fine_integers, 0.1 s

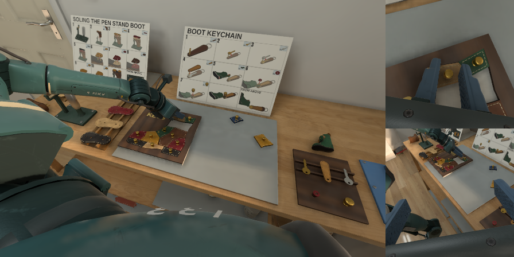R 300 -248 373, 20 91 -36, 98 -20 3, 110. L 493 356 46, 60 -19 -78, -30 -95 0, 25. Base. Head 32 47. Camera 97 42 503, 58 36 -73, 53 -85 0
30038,-24796,37264,-16447,-13668,-11557,11000,49305,35642,4648,28358,-4376,10057,2517,0,0,0,5611,8230

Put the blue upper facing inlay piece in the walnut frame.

30027,-24808,37246,-16445,-13669,-11559,11000,49717,34836,6990,28588,-3711,10143,2517,-5,2,0,5606,8228
